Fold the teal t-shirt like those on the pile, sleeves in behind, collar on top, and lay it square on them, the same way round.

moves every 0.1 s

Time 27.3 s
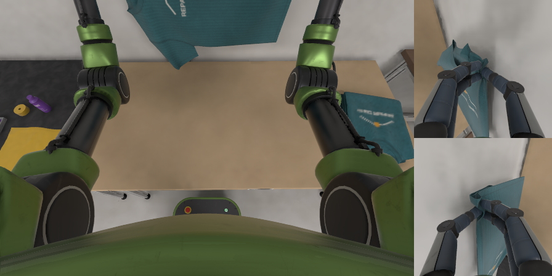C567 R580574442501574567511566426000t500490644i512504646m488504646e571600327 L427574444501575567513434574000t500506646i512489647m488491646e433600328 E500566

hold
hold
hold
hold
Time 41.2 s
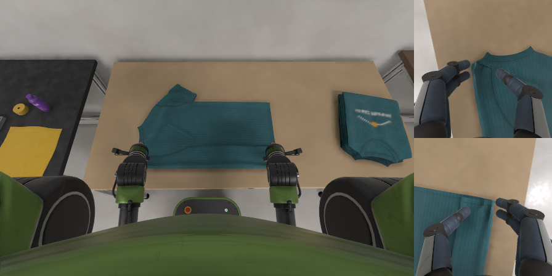C567 R578684306543588520523511403046t500468645i512530646m488531647e556638191 L427686307458588522526489596046t500532645i512469647m488469647e448638192 E500566

B500461500
B500459501
B500467501
B500483500
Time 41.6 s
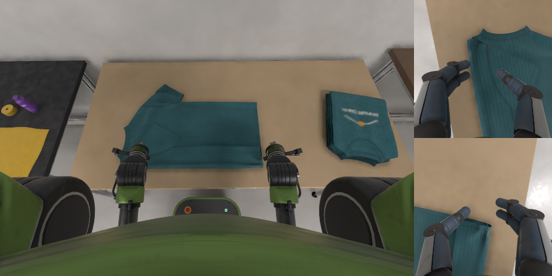C567 R575686306542589520523511403046t500468645i512530646m488531647e550638191 L424684307457588521526489596046t500532645i512469647m488469647e442638192 E500566

hold
hold
hold
hold
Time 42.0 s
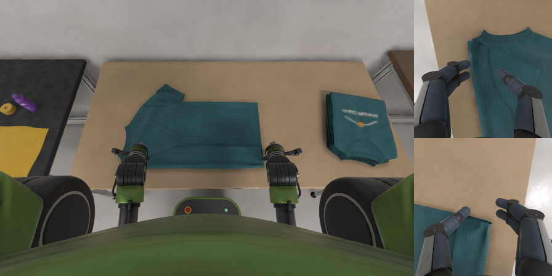C567 R578684306543588520523511403046t500468645i512530646m488531647e557638191 L427686307458588521526489596046t500532645i512469647m488469647e450638192 E500566

hold
hold
hold
hold
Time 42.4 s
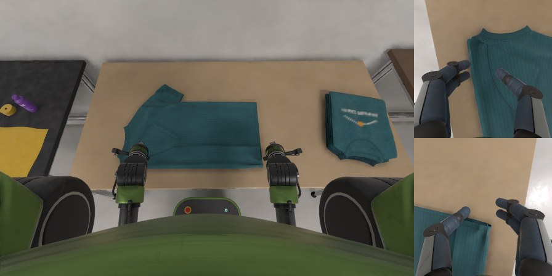C567 R576685306542588520523511403046t500468645i512530646m488531647e554638191 L426685307457588522526489596046t500532645i512469647m488469647e446638192 E500566

hold
R498498504t500505500i500495500m500495500 L500499505500500499500i500501500m500501500
R498498508499500501500 L502497511499500499500t500494499i500505499m500505499
R497496515499500503500t500501500i500499500m500499500 L504496520499500498500t500497500i500503500m500504500
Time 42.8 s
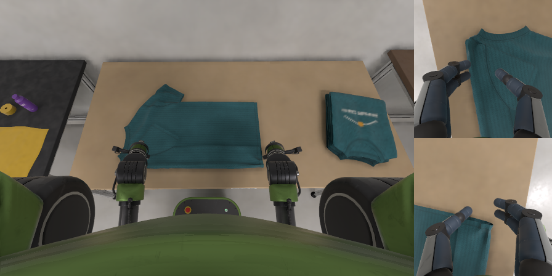C567 R576684308542588520523511403038t500472645i512527646m488527647e555639193 L426685310458588521526489596041t500529645i512472646m488472646e447639194 E500566

R496495520498500504500t500506499i500496499m500495499 L505495527498500497500t500494499i500505499m500505499
R494494526498501504500t500501500i500500501m500499500 L506494535498499496500t500487497i500511498m500511498
R492493531498501505500t500505499i500497499m500496499 L507493542498499495500t500500501i500500501m500499500
R491493535498501506500t500499500i500500501m500500501 L508493547497499494500t500504501i500497501m500497501
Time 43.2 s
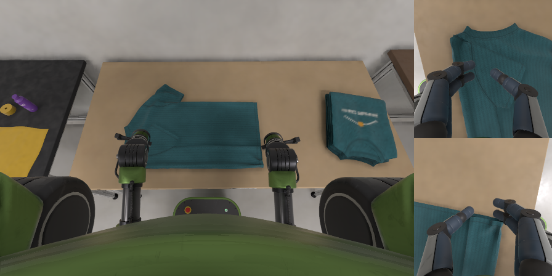C567 R574682316537591518522510403032t500476645i512525646m488525646e555645202 L429683322462591519524490597030t500524645i512477646m488477646e446646207 E500566

R491493537497500506500 L509494551497500493500
R491495538497500506500t500498501 L510494552497500493500
R491496539497500506500 L510495553497500493500
R491497539497501507500 L510496552497499494500
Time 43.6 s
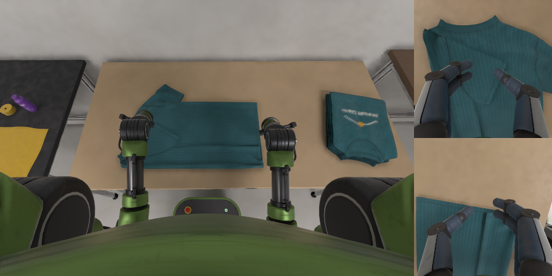C567 R571681329531594514521508402035t500474646i512526647m488526647e556651219 L432681340470594515523492597037t500528645i512473647m488474647e446653228 E500566

R491498539497501507500m500500499 L509497552497499493500
R490499538497501507500 L509499552498499493500
R490500538497501506500 L509500552498500493500
R490501538497501506500 L510502552498500494500
